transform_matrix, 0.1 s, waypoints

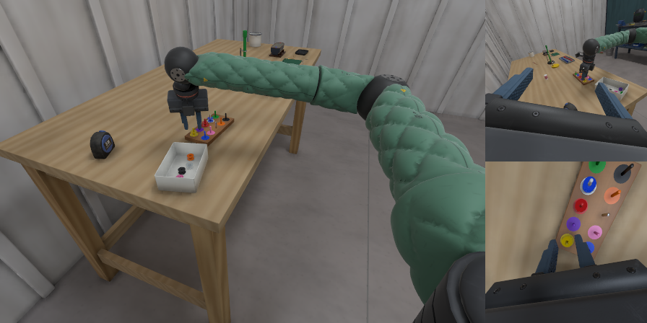R 832 -240 52, 24 -10 -97, -37 -93 0, 31. L 818 184 309, 24 -97 -7, -90 -19 -40, 110. Camera 139 -42 455, 69 -38 -62, -48 -88 0
right matrix: 0.898 -0.370 0.237 0.832 -0.357 -0.929 -0.096 -0.240 0.256 0.002 -0.967 0.052; gripper: 0.031
left matrix: -0.371 -0.897 0.239 0.818 -0.159 -0.192 -0.968 0.184 0.915 -0.397 -0.071 0.309; gripper: 0.110

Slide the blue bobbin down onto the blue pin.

right matrix: 0.898 -0.371 0.236 0.834 -0.358 -0.929 -0.097 -0.243 0.255 0.003 -0.967 0.062
left matrix: -0.371 -0.897 0.239 0.818 -0.159 -0.192 -0.968 0.183 0.915 -0.398 -0.071 0.308
